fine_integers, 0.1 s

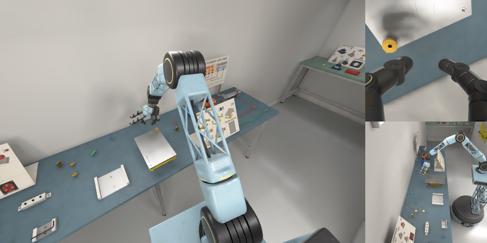R 851 83 186, 15 25 -96, 23 93 28, 38, tips 0 -32 176, 30 122 160, 0 29 178, -30 125 157. Base. Camera 17 170 928, 68 -30 -68, -40 -92 0
85113,8298,18604,3740,29736,4055,3810,0,-3190,17596,3034,12183,15957,0,2949,17837,-3034,12501,15668,0,0,0

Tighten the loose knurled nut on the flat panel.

84498,7183,19064,819,30361,2861,3816,0,-3226,17602,3034,12529,15613,0,2955,17831,-3034,12572,15654,-9,1,0
